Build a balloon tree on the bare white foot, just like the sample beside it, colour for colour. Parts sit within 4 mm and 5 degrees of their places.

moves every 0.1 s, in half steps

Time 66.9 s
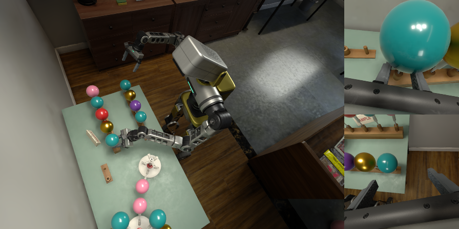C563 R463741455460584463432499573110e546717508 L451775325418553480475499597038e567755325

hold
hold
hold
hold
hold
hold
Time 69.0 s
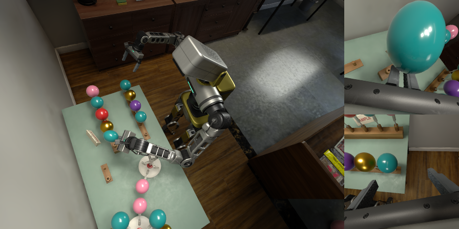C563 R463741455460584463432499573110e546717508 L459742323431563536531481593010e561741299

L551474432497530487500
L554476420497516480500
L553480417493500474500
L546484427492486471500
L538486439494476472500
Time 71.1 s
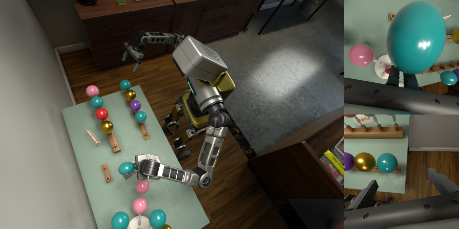C563 R463741455460584463432499573110e546717508 L492736287468593518480475595010e573718272

L505508503
L509510505
L512512506
L514518507
L513520509
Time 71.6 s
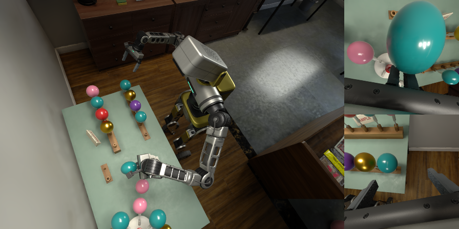C563 R463741455460584463432499573110e546717508 L494740288468593518480475595010e577720272

L512518506502500496500
L505514503503500495500
L498512499505500491500
L493508496505500489500
L493506496505500489500
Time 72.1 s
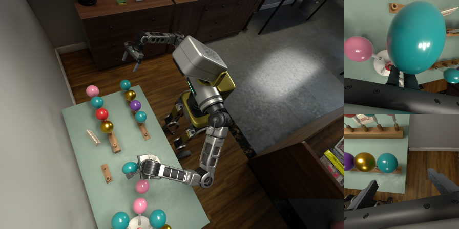C563 R463741455460584463432499573110e546717508 L495743289473594521478473594010e576720273

L495504497504500493500
L496502498502500496500
L498500499
hold
hold
L500500500500500500526
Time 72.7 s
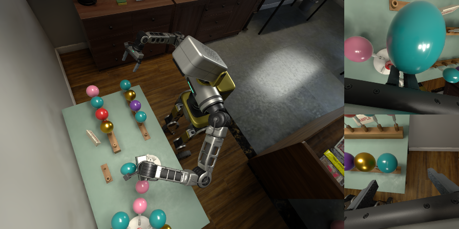C563 R463741455460584463432499573110e546717508 L494744288477595522477472593010e573720273

hold
hold
hold
hold
hold
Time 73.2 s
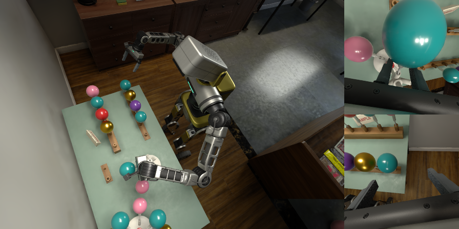C563 R463741455460584463432499573110e546717508 L494744288477595522477472593036e573720273

L505478494
L513458493
L517454506497500505500
L518466527494502512500
L513492554493502519500
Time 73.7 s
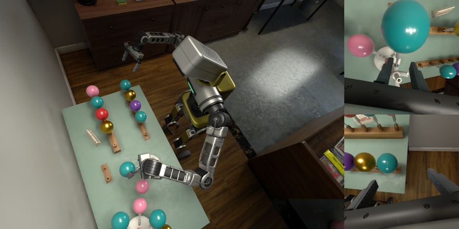C563 R463741455460584463432499573110e546717508 L497736290472594520479473594036e575718272

L504518576491502522500
L489534587490504524500
L477540589489504526500
L467544586488504528500
L457544584488504528500
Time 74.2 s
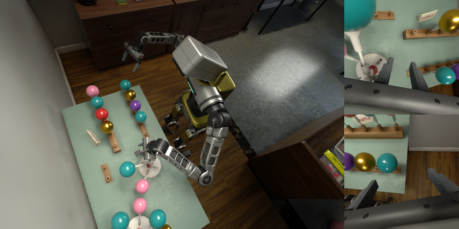C563 R463741455460584463432499573110e546717508 L494744312452587512487479597036e578727277

L448542579488506528500
L441542576487504529500
L435542570487504529500
L431542566488504528500
L426540561488504528500
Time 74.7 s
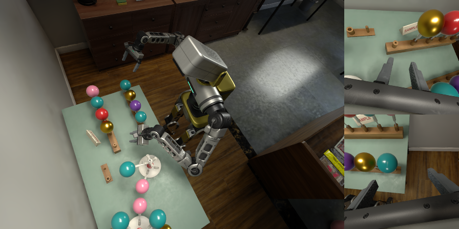C563 R463741455460584463432499573110e546717508 L478755332432573506495488599036e571740290

L422540557489504526500
L418540550489504526500
L416538542490504524500
L422538530492502521500
L432534519493502514500
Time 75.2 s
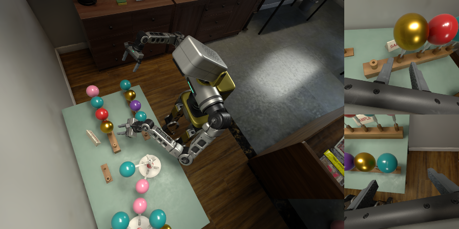C563 R463741455460584463432499573110e546717508 L456765345417556502501496600036e562746306

L458520508495500509500
L485506499498500504500
hold
hold
L499502497
hold
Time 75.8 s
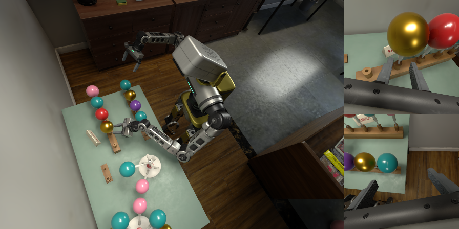C563 R463741455460584463432499573110e546717508 L451768346415553502501499600036e559747309

L487508498
L470520498
L458528499
L460528500
L468520502
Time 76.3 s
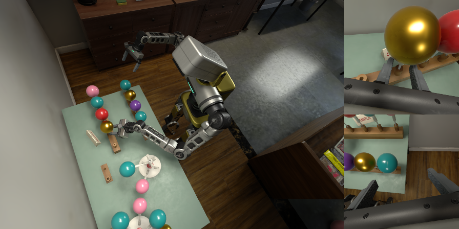C563 R463741455460584463432499573110e546717508 L443773346415553502501499600036e554745312

L479514503
L487508500
hold
hold
hold
L501500498500500500464
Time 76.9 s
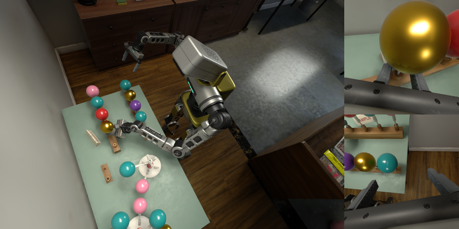C563 R463741455460584463432499573110e546717508 L440775346415553502501499600036e552745314

hold
L500500500
hold
hold
hold
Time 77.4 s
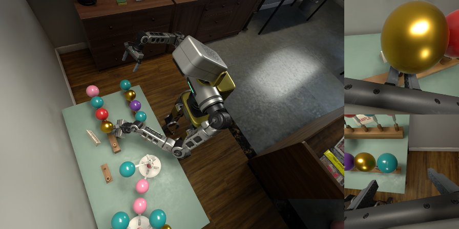C563 R463741455460584463432499573110e546717508 L440775346415553502501499600012e552745314

hold
hold
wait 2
L500486500e496492491
L500470500
L500456500
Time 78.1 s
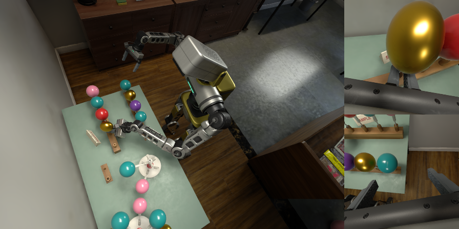C563 R463741455460584463432499573110e546717508 L440772346415553502501499600010e551743313

L503454499500498500500
L515458497502494501500
L534466490502490501500
L556480483503488504500
L571492480504484506500
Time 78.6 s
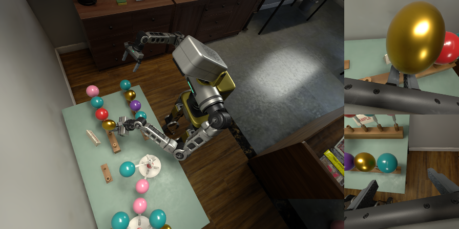C563 R463741455460584463432500573110e546717508 L447762344415552497495497600010e556745310

L586504477505480507500
L595508472507478508500e587532488
L597510469508478511500
L598512467507476513500
L599514465509474513500
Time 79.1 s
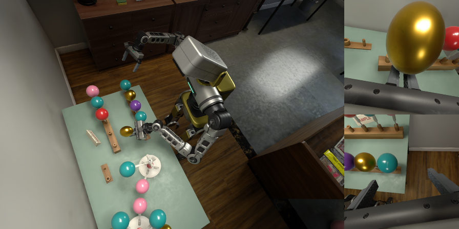C563 R463741455460584463432500573110e546717508 L472764337412545483476490597010e580753308

L600514463511474514500
L599514461511474517500e614496502
L598512458511474517500
L596512457513474518500
L595514454513474518500
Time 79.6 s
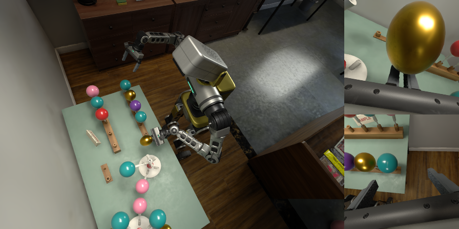C563 R463741455460584463432499573110e546717508 L499767326412535467457474587010e610752309

L593514449513474518500e596464502
L593512446515474519500e587458497
L591510441517472520500e578454493
L588510437518472518500
L585510431518474518500
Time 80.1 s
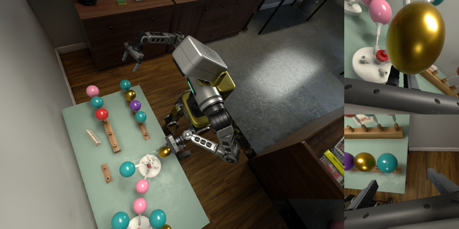C563 R463741455460584463432500573110e546717508 L523770311417527451444454569010e633740308

L578508426519474516500
L566508424518476514500e533450474
L553506424516476513500e521458472
L529510430515480510500
L510514440512484506500
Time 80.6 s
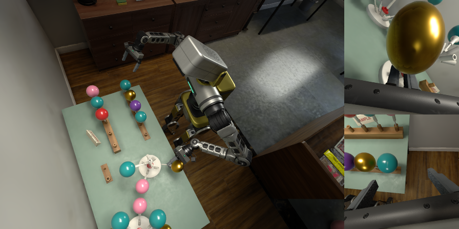C563 R463741455460584463432499573110e546717508 L539772292425525439439438549010e641728301

L490522466507490504500
L479526489504494502500
L484518501
hold
hold
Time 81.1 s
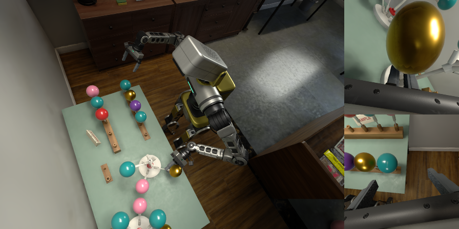C563 R463741455460584463432499573110e546717508 L536777287428526436438435543010e638732303

hold
L496504503
L493510505501500498500
L488512505
L487514504
